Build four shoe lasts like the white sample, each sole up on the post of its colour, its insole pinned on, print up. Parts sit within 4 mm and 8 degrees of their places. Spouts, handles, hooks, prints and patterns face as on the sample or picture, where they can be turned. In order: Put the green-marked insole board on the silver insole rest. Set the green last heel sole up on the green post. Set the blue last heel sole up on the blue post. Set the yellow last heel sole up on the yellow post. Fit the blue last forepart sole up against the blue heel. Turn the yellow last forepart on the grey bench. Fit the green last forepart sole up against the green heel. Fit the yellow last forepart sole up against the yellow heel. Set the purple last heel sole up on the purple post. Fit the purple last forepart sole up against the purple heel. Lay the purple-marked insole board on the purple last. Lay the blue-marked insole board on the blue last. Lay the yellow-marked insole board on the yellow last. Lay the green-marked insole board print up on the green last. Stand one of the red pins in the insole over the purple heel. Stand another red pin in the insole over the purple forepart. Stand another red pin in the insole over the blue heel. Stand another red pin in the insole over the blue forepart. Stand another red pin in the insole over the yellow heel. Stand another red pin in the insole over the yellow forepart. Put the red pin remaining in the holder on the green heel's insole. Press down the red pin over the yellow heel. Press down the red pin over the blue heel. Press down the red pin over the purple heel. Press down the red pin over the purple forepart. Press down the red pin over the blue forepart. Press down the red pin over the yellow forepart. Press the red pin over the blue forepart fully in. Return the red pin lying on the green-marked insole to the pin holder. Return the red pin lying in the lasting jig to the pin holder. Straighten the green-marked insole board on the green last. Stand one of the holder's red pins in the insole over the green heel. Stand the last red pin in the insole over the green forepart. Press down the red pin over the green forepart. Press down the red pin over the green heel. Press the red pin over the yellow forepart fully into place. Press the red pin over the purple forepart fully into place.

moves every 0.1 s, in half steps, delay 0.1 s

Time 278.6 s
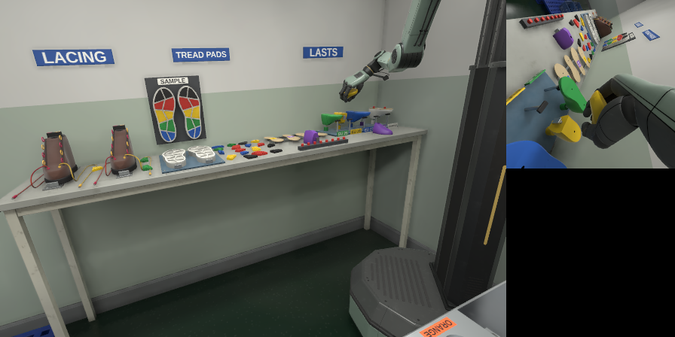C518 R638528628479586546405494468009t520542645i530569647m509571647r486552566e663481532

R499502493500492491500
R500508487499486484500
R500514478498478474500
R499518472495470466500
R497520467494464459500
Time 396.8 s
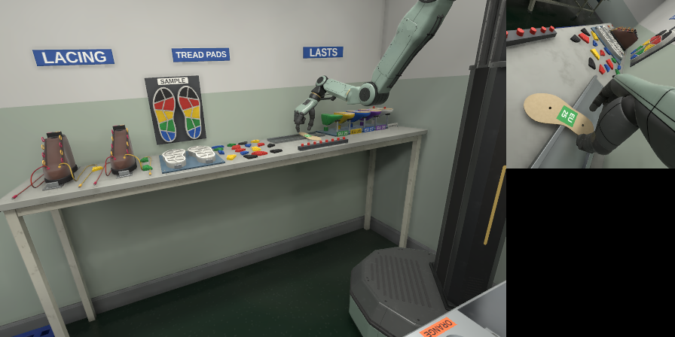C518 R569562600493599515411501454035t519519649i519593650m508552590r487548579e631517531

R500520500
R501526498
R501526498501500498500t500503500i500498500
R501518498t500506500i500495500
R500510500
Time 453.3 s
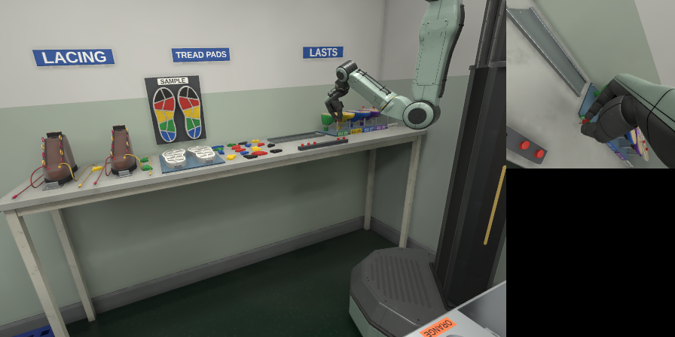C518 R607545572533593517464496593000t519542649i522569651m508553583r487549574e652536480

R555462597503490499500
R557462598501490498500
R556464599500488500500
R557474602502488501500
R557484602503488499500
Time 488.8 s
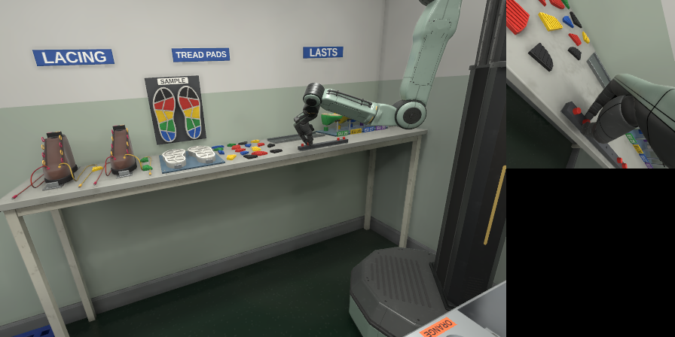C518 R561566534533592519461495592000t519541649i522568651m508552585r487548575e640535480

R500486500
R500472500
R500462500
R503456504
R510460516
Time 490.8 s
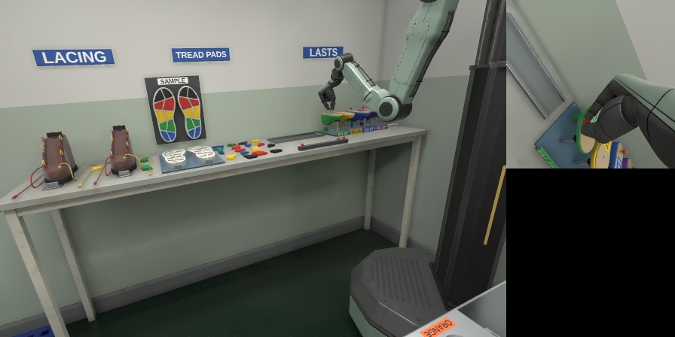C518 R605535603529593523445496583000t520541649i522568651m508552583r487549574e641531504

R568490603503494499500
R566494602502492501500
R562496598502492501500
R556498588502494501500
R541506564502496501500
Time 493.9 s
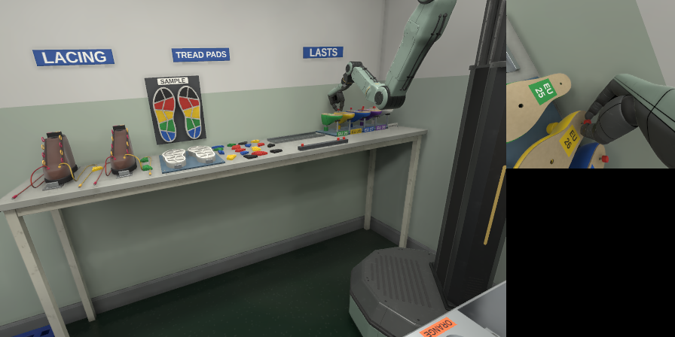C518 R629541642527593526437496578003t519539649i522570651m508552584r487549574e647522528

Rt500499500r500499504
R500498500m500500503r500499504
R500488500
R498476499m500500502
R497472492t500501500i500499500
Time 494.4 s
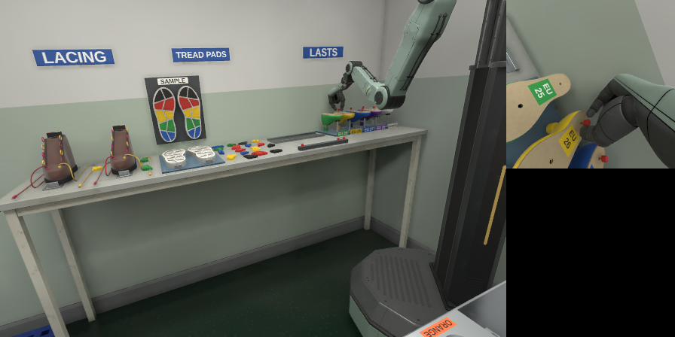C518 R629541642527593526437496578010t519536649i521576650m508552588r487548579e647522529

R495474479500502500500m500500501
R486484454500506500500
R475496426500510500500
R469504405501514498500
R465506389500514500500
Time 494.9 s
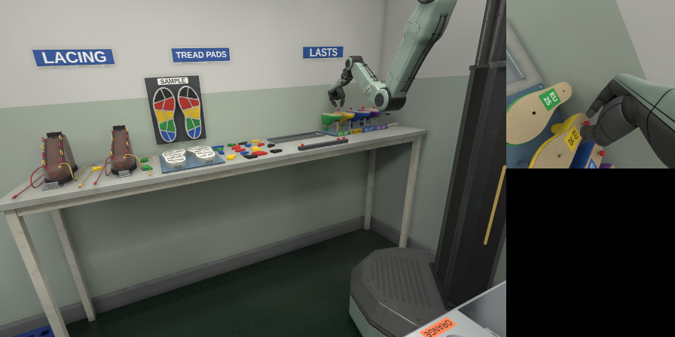C518 R626535632528593525440496580008t519537649i521576650m508552589r487548579e646525523

R464508384500514500500
R464512384498516499500
R464522384498516499500
R464530387498516499500
R464536387498516499500
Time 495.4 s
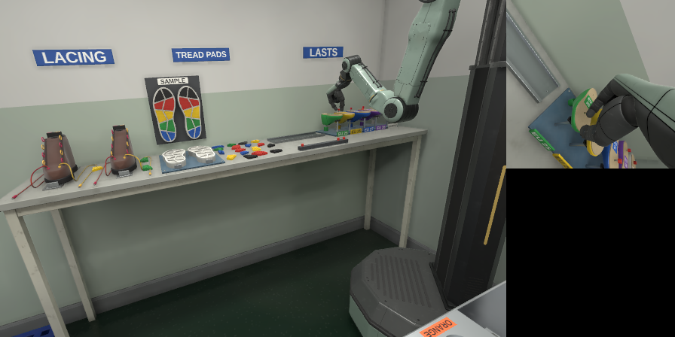C518 R616538601531592522452495588008t519537649i521576650m508552589r487548579e645533498

R466538388499514502500
R467540390499514502500
R466540392498514499500
R466538397498514499500
R468536402497514501500
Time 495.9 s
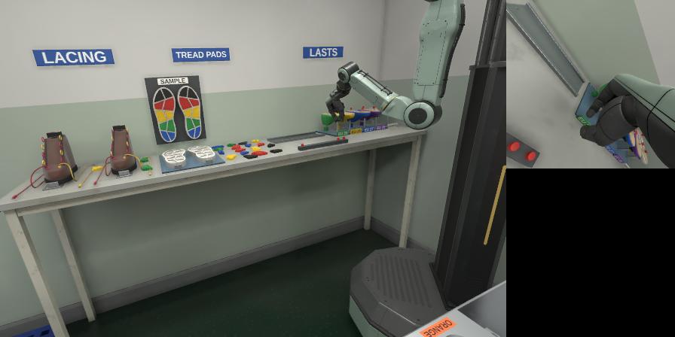C518 R607548570534592518465494593008t519537649i521575650m508552589r487548579e654536478

R473536418497512501500
R481536441498508499500
R489536465
R494534486497502501500
R499526497
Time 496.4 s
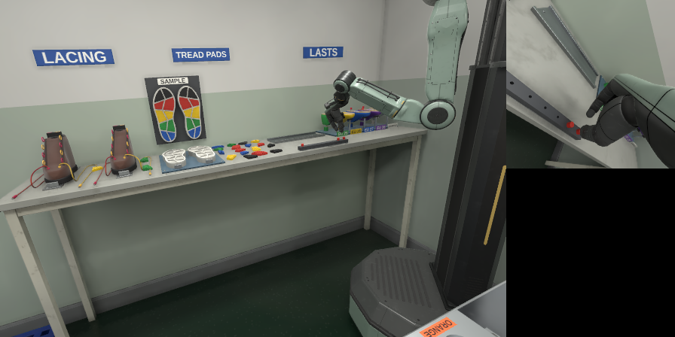C518 R601557551536592515473494596008t519537649i521575650m508552589r487548579e662535473

R500512500
hold
hold
R500508500
R500516500
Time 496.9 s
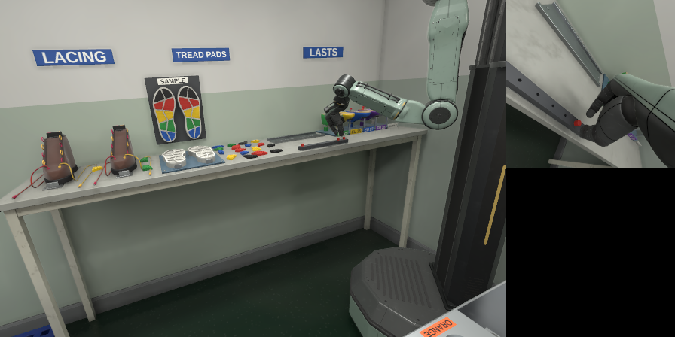C518 R601561550535592514474495596008t519537649i521575650m508552589r487548579e663535472

R501522498
R498522499t500503500i500498500
R498516499t500506500i500495500
R500508500t500506500
Rt500506500i500495500
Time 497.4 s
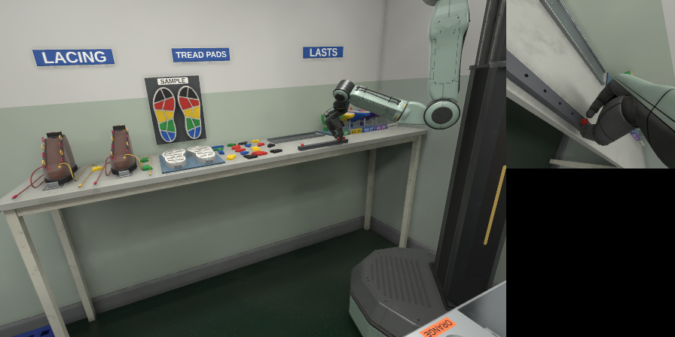C518 R601566550535592514474495596005t519539649i521574650m508552589r487548579e664535472

Rt500506500i501495500
Rt500503499i500498499
Rt501504498i501496498m500500497r500501498
Rm500500496r500500497
Rr500500496
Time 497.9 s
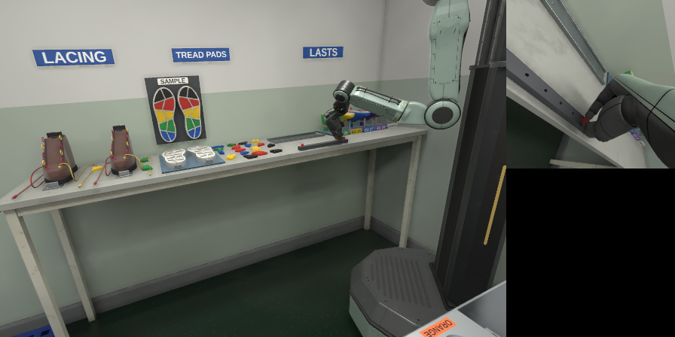C518 R601566550535592514474495596000t519543649i521571651m508552589r487548579e664535472

Rm500500496r500500497
hold
Rr500501498
hold
hold
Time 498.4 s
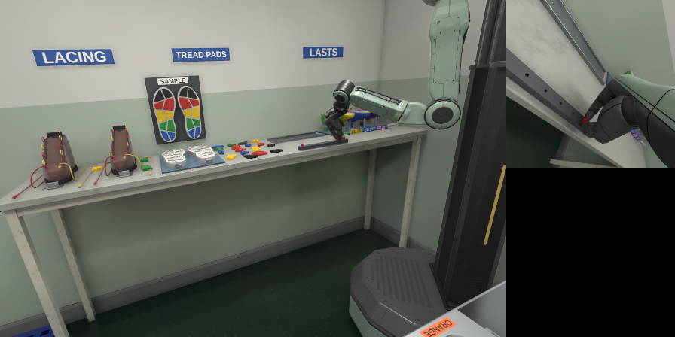C518 R601566550535592514474495596000t519543649i522570650m508553583r487549574e664535472

R500488500
R500474500
R500462500
R501456503
R506458514500498500500
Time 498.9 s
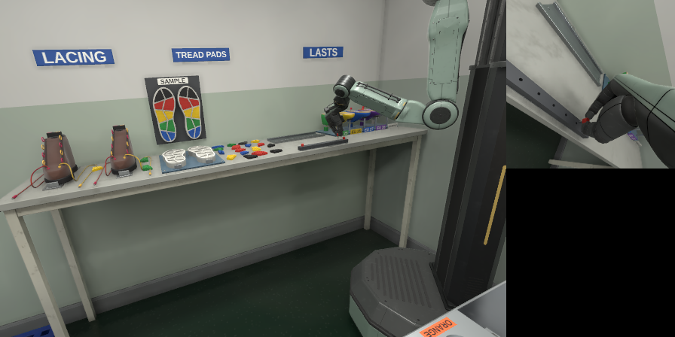C518 R601560550535593514474495596000t519543649i522570650m508553583r487549573e663535472

R514464530500496500500
R528466555500494500500
R539466577500492500500
R543466586501492498500
R544466588501490498500
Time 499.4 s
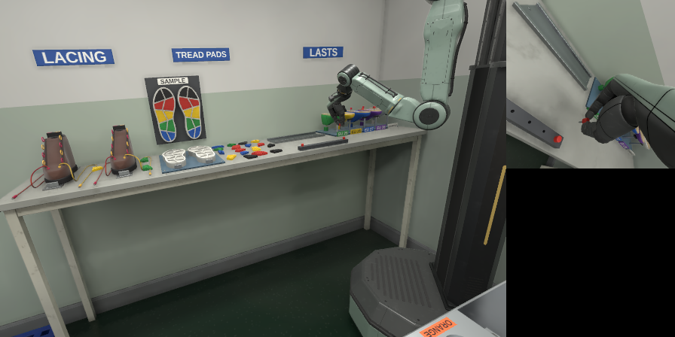C518 R607551562534593515469496595000t519543649i522570650m508553583r487549573e658536474

R547464592502490501500
R547462597502490501500
R549462600503488499500
R550462603503488499500
R552462604501488498500
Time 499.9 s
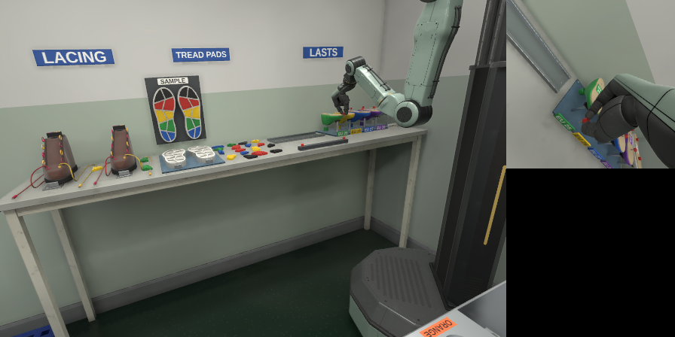C518 R621540590532593519459495591000t519543649i522570650m508553583r487549573e649535487

R554466605501488498500
R551472601502490501500
R546480594502490501500
R536492573502492501500
R524506549502496501500
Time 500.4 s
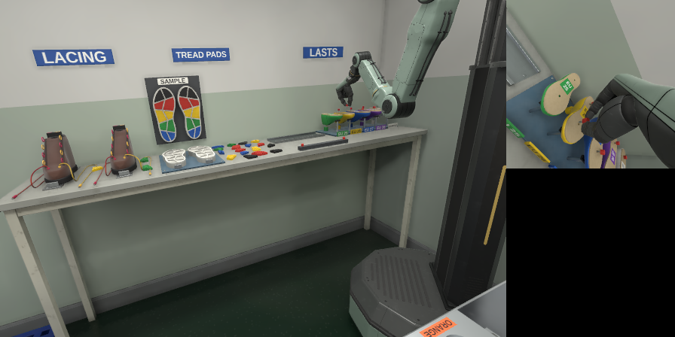C518 R635532618530593522450496586000t519543649i522570650m508553583r487549573e648530511

R512518524503498499500
R503528506
R498524499
R498512499
hold
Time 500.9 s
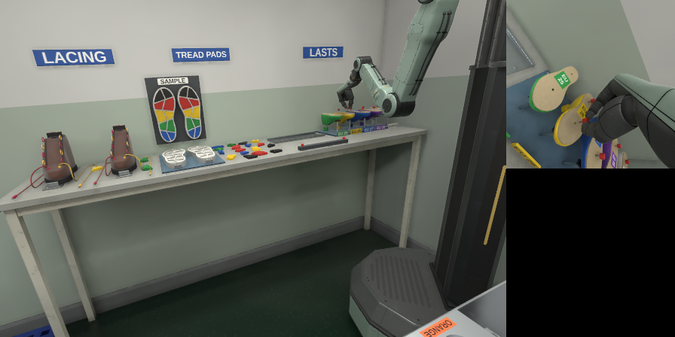C518 R637537622530593523448495586000t519543649i522570650m508553583r487549573e649529513

hold
Rt502504499m500500499
R499502497
R500506496503500499500
R502508496504500500500
R501508498
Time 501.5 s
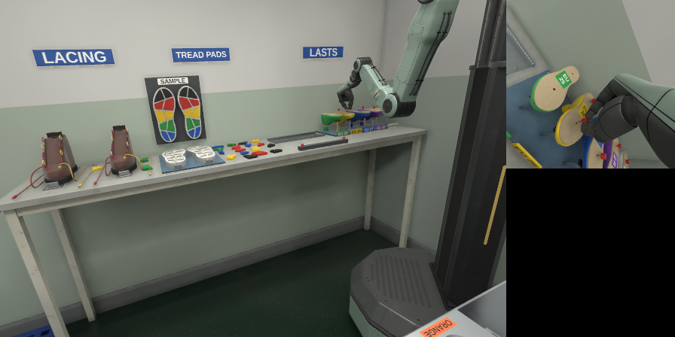C518 R637538622530592524449494586000t520543649i522570650m508553582r487549573e649530512

R500510500
R500510500
R500508500
R500508500
R500506500t499501500
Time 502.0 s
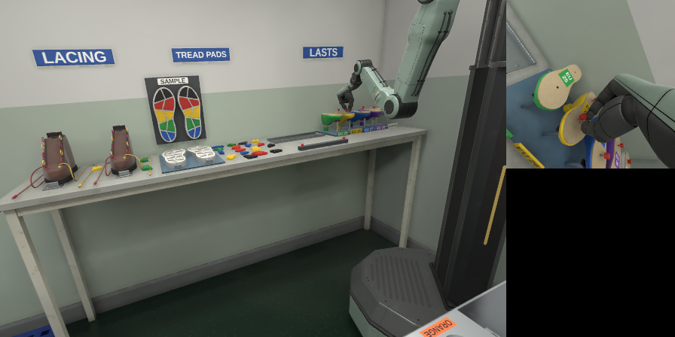C518 R637540622530592525449493585000t521546648i522567649m508553582r487549573e650530510

hold
Rt498499501i499501501m500500507r500499506
Rt499502501i500500502
Rt500503500i500498501
Rt500504500i501495500
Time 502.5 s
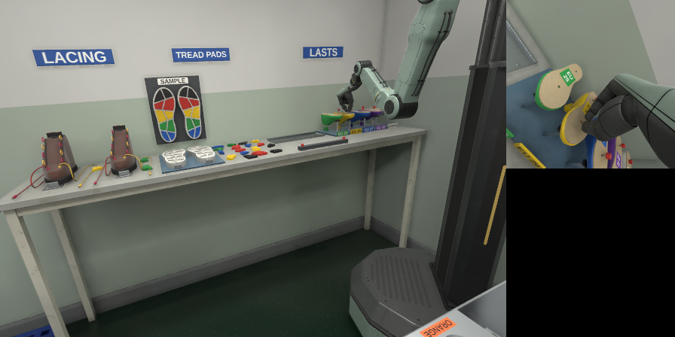C518 R637541622530592525449493585000t520546648i522568650m508552586r487549577e650530510

Rt500502499i500496499
Rt500504499i500495499m500500498r500500498
Rm500500496r500500497
Rr500500496
Rm500500496r500500497
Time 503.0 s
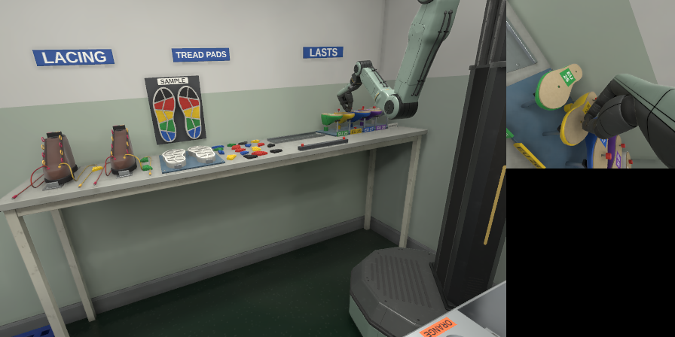C518 R637541622530592525449493585000t519549649i522564651m508553587r487548578e650530510

Rt501504499r500501497
Rm500500498
Rt500505499m500500499
Ri501496499
hold
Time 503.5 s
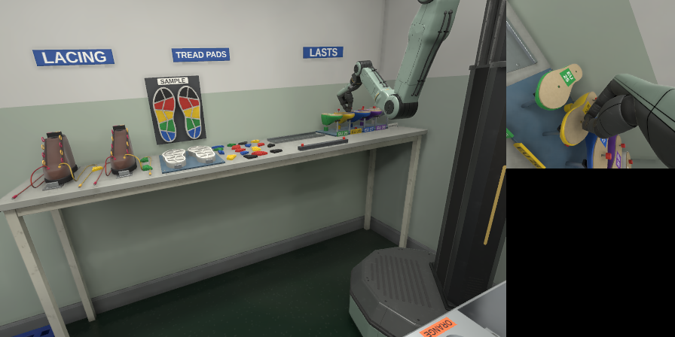C518 R637541622530592525449493585000t520549649i522564651m508553583r487549573e650530510

Ri501495498
hold
hold
hold
Ri501496499
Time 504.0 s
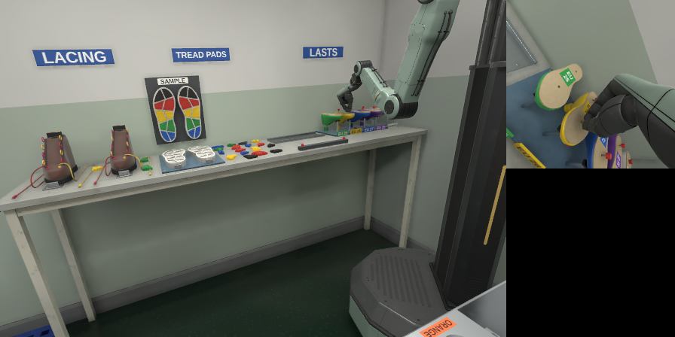C518 R637541622530592525449493585000t519549649i522564650m508553583r487549573e650530510

hold
hold
Rt500503498
hold
hold
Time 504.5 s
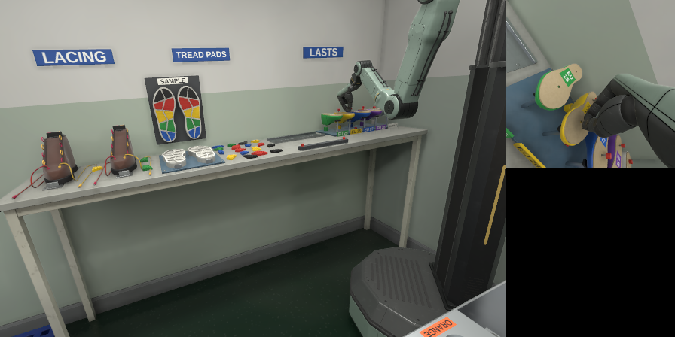C518 R637541622530592525449493585000t519550649i523565651m508553583r487549573e650530510

hold
hold
R500498500
R500486500t500501499i500499499
R498472499t500495500i499505500m500500503r500499503
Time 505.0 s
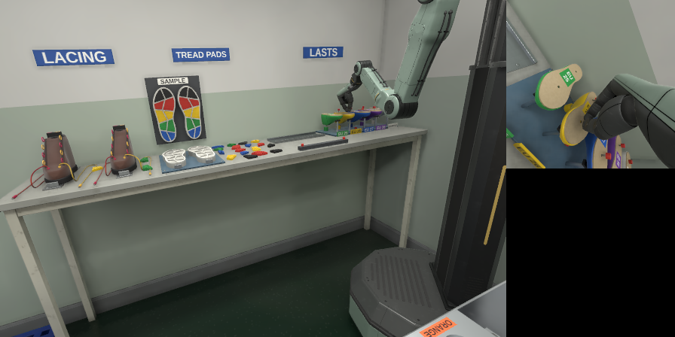C518 R637541622530592525449493585000t519549648i523564651m508553583r487549573e650530510

R495466493t500488500i498511500m500500506r500499506
R486470484t500487500i499512500m500500506
R466486462i499508500m500500503
R446502440t500496500m500500502
R429512424
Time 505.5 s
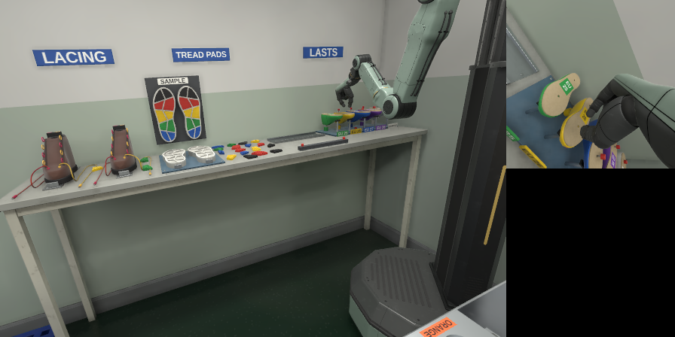C518 R632535616530592525449493585010t519536648i521576650m508552589r487548579e648530510

R421516414t500500501
R418518410t500501501
R418520410497500501500
R418522410
R418524410
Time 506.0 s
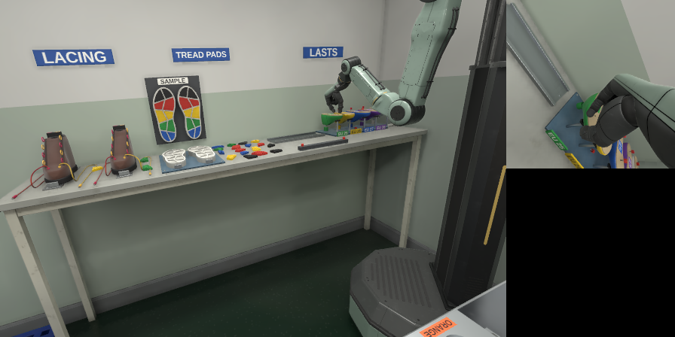C518 R610539592530592525449493586010t519536649i521577650m508552590r487548579e646534493

R418524410
R418524410
R418524412497498501500
R418524412
R416524411
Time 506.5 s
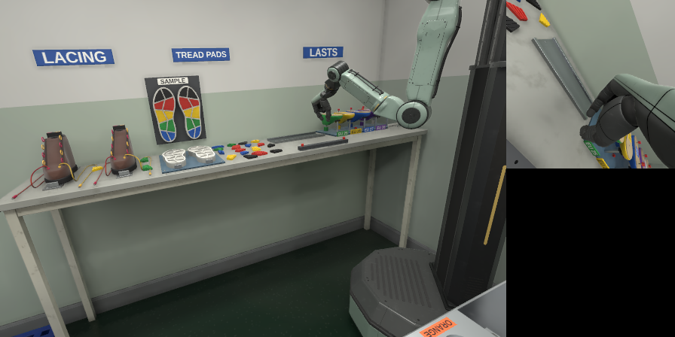C518 R587546567530592525448494585009t519536649i521577650m508552590r487548579e648535483

R416524411497500501500
R418524412
R418524412
R421522414496500500500
R426522421
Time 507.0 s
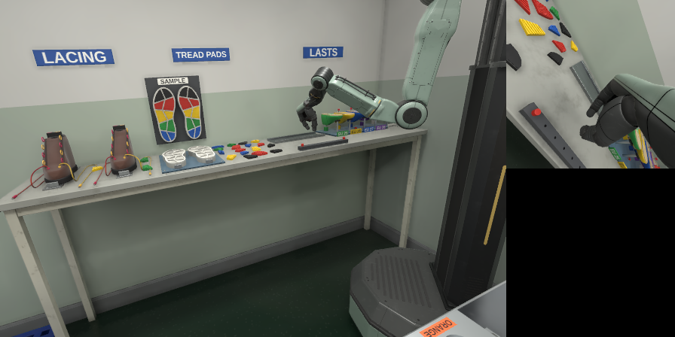C518 R564552543530592525448494585009t519536649i521577650m508552590r487548579e642535482

R443524441
R463526463
R483528484
R496530495
R502520501
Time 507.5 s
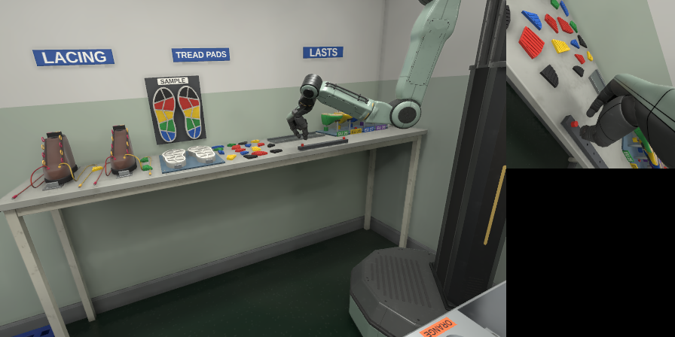C518 R553559531530592524448495586009t519536649i521577650m508552590r487548579e635534481

hold
hold
hold
R500508500
R500516500
R501522498
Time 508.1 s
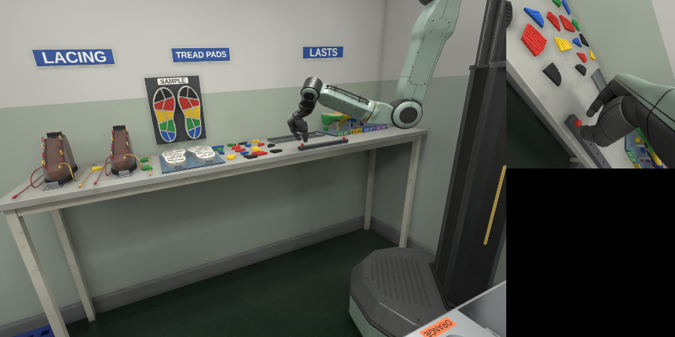C518 R553562531530592523448495586009t519536649i521577650m508552590r487548579e636534480

R501522498t500502500i500499500
R500516500t500506500i500496500
R500508500
Rt500506500i500496500
Rt500505500i501496500
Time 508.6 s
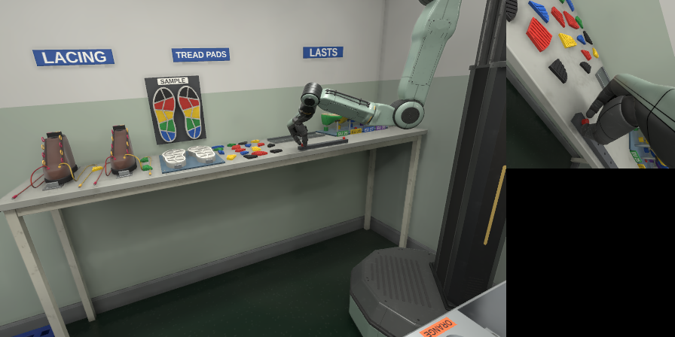C518 R553566531530592523448495586003t519541649i521574650m508552590r487548579e638534480

R500500500t500505500i501496500
Rt500502499i500499499
Rt500504498i500496498m500500497r500500498
Rt501504498m500499496r500500497
Rt501505499r500500496
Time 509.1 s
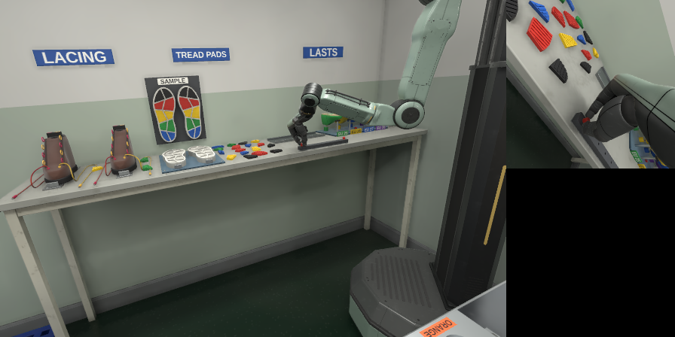C518 R554566531530593523448495585000t519543649i521571650m508553589r487548579e638534480

Ri501496499m500500496
Rr500501497
Rm500501497
hold
hold
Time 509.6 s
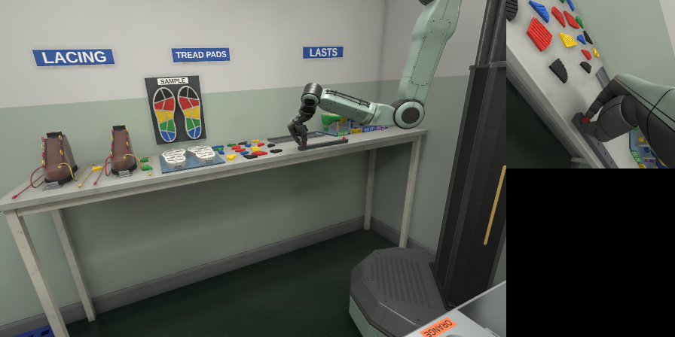C518 R554566531530592523448495585000t519544649i522571650m508553583r487549574e638534480

R500488500
R500474500
R499462502
R501456503
R510458512
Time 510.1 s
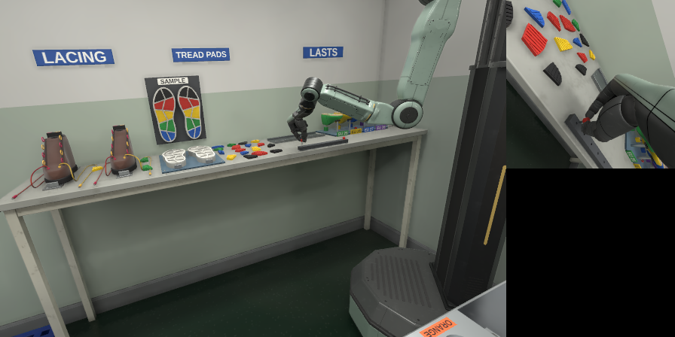C518 R554560531530593523448495585000t519544649i522571650m508553583r487550573e637534480

R523466525500500500500
R545474548
R563476569
R574474584
R578474588
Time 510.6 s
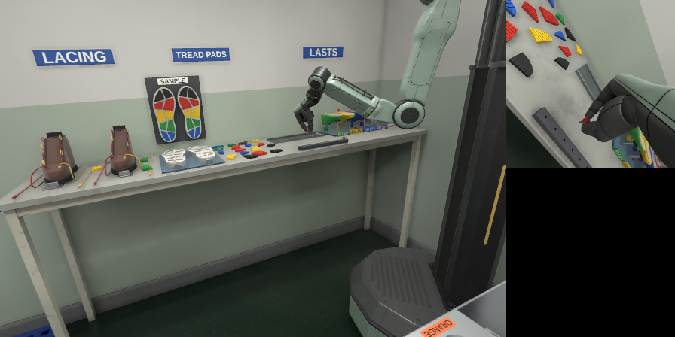C518 R565551543529593523448495585000t519544649i522571650m508553583r487550573e640535482

R580474589
R581474587
R581474587
R580474589
R580474589
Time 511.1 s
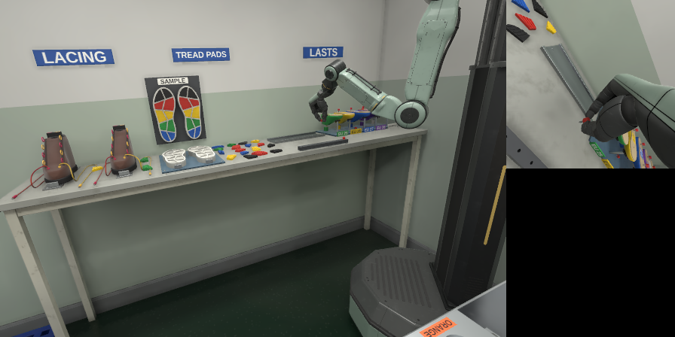C518 R587544568529593523448496585000t519544649i522571650m508553583r487550573e646535484

R580472589
R578472588
R578474588
R580474589
R580474589
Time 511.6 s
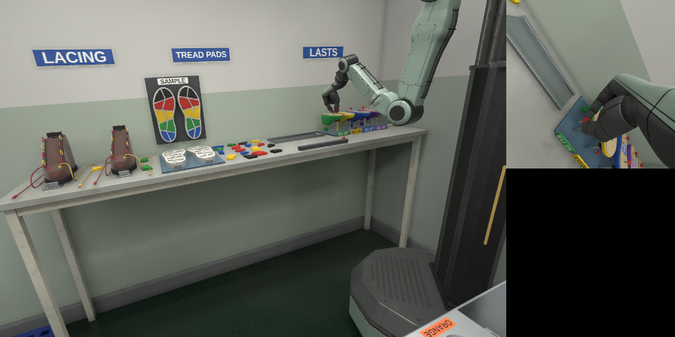C518 R609537592529593523448495585000t519544649i522571650m508553583r487550573e645534493

R580478589t502505498
R578482588
R574488584
R567494575
R549504553
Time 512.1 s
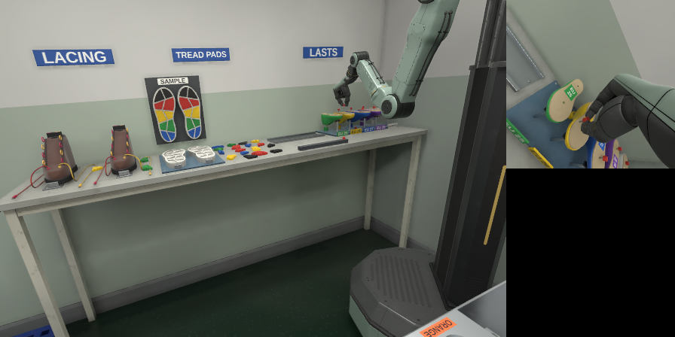C518 R631532616529593523448496585000t521544648i522571650m508553583r487550573e647530510

R531516532
R511524513
R501526503
R498518499
hold
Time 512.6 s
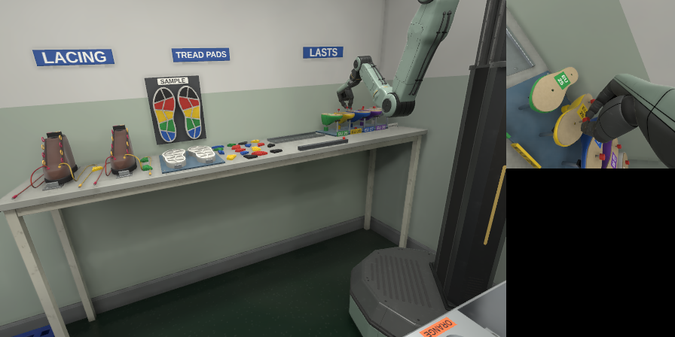C518 R637537622530593523448495585000t521544648i522571650m508553583r487550573e649529514

hold
hold
R501502498504500500500
R503504495509500500500
R504506493511500501500
R503506495511500501500
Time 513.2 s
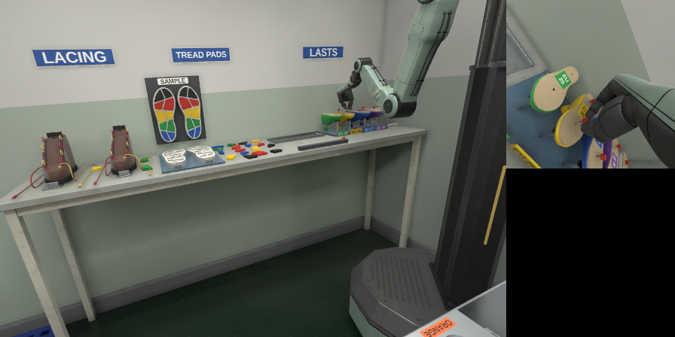C518 R637538622530592526448492585000t521544648i522571650m508553583r487550573e650530511

R502506496508500502500
R499508497
R500508500
R500506500
hold
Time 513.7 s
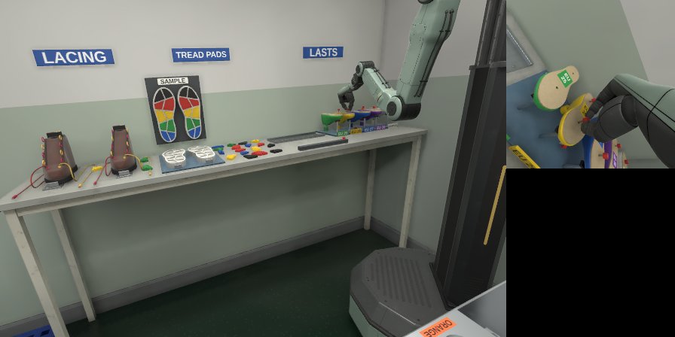C518 R637540622528591531448487585000t521544648i522571650m508553583r487550573e650532506

R500502500
Rt500505499
R500500500
hold
R500502500
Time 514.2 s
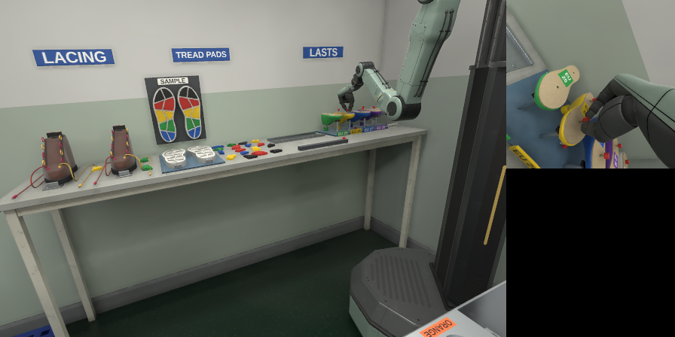C518 R637540622529591531448487585000t520544649i522571650m508553583r487550573e650532506

R500504500
R500506500
R500506500
hold
hold
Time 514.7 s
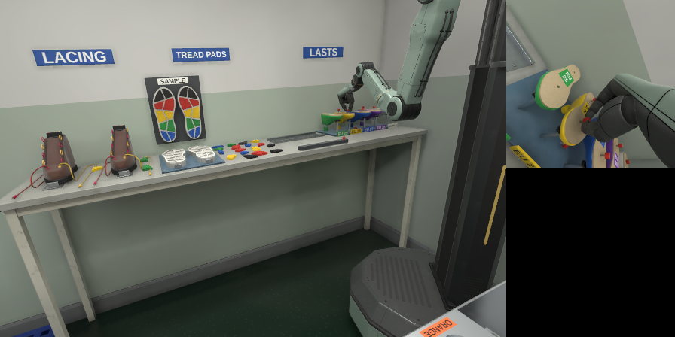C518 R637541622528591531448487585000t520544649i522571650m508553583r487550573e650532505

hold
R500502500t500502500i500498500
R500500500t501500500i500500501
Rt500499500i500501500
R500498500
Rt500499500i500501499
Rt500499500i500501500
Rt500496500i499504500
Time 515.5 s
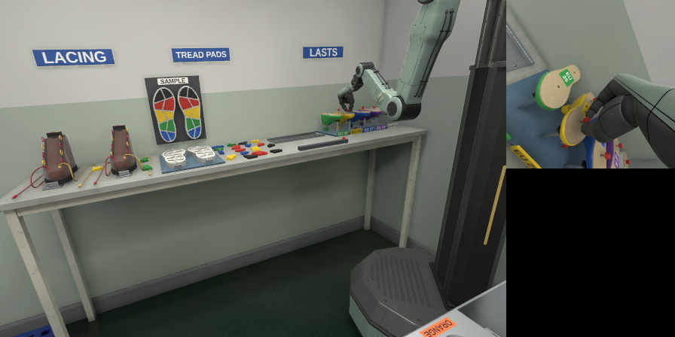C518 R637541622529591531448487585001t519542649i522573650m508553583r487550573e650532505

hold
Rt500495500m500500503r500499503
Ri499500500r500499504
R500498500i500499500r500499505
R500486500i500499500m500500503
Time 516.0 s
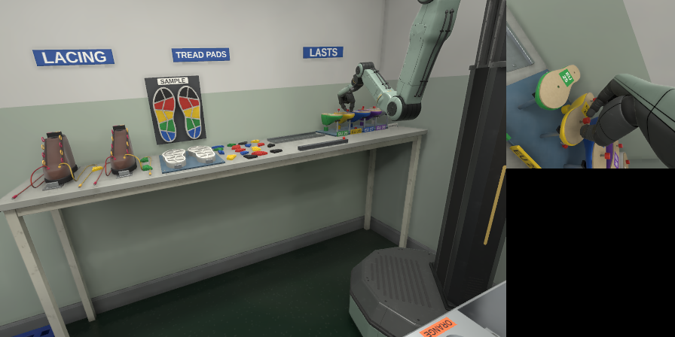C518 R637541622529591531448487585008t519537649i521576650m508553585r487549576e650532505

R499472497
R494468486498502499500m499500503r500500501
R486476470498506499500
R474492441498510499500
R464508413497516501500m500500501
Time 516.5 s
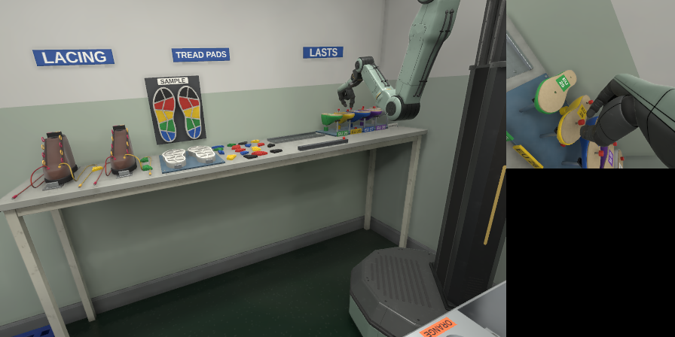C518 R636535619529591530450488586008t519537649i521576650m508553589r487548579e649532506

R454522397496518500500
R452532389496520500500
R452538389496520500500
R454542390493520501500
R455542393493518501500
